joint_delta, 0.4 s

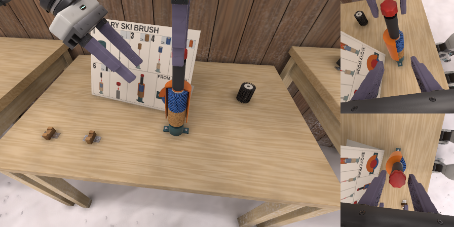R joints 119 -2 -97 55 -61 100 -30, 496 24 299, 0 0 -100, -100 5 0, 50. L joints 96 51 -80 89 -56 80 130, 495 141 252, 0 -64 -77, -100 0 0, 62. Torso joints 260. Camera 148 8 486, 66 7 -75, 11 -99 0

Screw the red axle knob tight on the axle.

R470504559501445527011500
